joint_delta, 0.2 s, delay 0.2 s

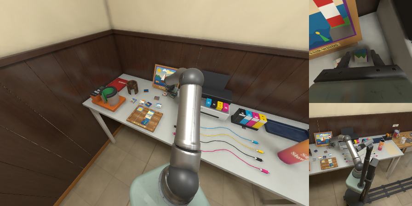R joints 33 50 18 82 -58 37 80, 659 -323 42, 25 -44 -86, -87 -50 0, 63. Torso joints 525. Base. Head -21 45. Camera 8 121 679, 66 -25 -71, -36 -93 0

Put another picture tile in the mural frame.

R491513486504489484518500 B500500500
